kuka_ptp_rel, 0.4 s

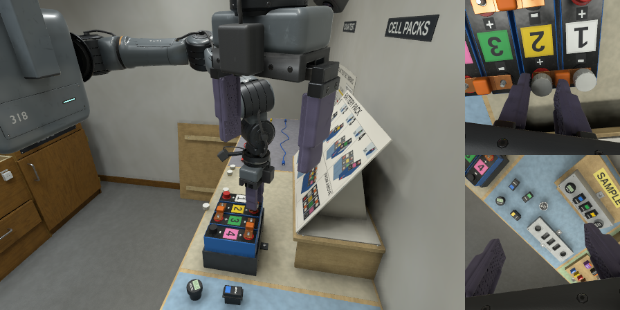R joints 133 13 -138 62 -77 55 -110, 604 -217 453, 2 6 -100, 85 -53 -2, 94. L joints 93 14 -110 73 -72 9 133, 560 93 134, 0 0 -100, 29 96 0, 30. Torso joints 777. Base. Camera 621 -468 563, -19 87 -45, 98 20 -2

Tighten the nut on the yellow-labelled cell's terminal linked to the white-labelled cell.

R: PTP_REL {A1 0.19, A2 -0.40, A3 -0.43, A4 -0.54, A5 -0.26, A6 0.62, A7 -0.50}
L: PTP_REL {A1 1.28, A2 -0.26, A3 -1.67, A4 0.60, A5 1.08, A6 1.28, A7 2.64}
L: GRIP(17.2)
SET_torso({t1 -2.9})
